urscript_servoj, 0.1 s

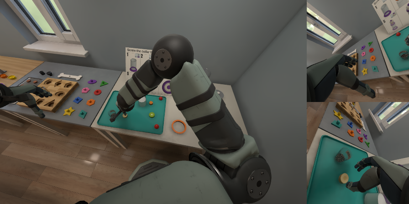R joints 130 -12 37 106 27 12 5, 490 40 70, 0 0 -100, 95 31 0, 43, tips 13 12 105, 20 67 105, 5 67 105, -8 34 55. L joints 161 54 47 118 69 -11 -31, 462 280 299, 0 -1 -100, -100 0 0, 81, tips 13 10 103, 18 -89 104, 3 -89 105, -11 -90 102. Torso joints 669. Base. Head -20 54. Camera 122 -23 613, 55 -20 -81, -34 -94 0
servoj([2.2663, -0.2049, 0.6538, 1.8498, 0.4681, 0.2174, 0.0899]) # right
rq_move(119) # right
set_thumb([0.013, 0.012, 0.105]) # right
set_index([0.020, 0.067, 0.105]) # right
set_middle([0.005, 0.067, 0.105]) # right
set_ring([-0.008, 0.034, 0.055]) # right
servoj([2.8185, 0.9403, 0.8263, 2.0552, 1.1970, -0.1909, -0.5457]) # left
rq_move(0) # left
set_thumb([0.013, 0.010, 0.103]) # left
set_index([0.018, -0.089, 0.104]) # left
set_middle([0.003, -0.089, 0.105]) # left
set_ring([-0.011, -0.090, 0.102]) # left
set_torso([0.669])
set_base([0.000, 0.000, 0.0000])
set_head([-0.3496, 0.9427])

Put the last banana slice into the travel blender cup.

servoj([2.2240, -0.2212, 0.6368, 1.8284, 0.4633, 0.2426, 0.0881]) # right
rq_move(120) # right
servoj([2.8158, 0.9393, 0.8254, 2.0513, 1.1953, -0.1910, -0.5481]) # left
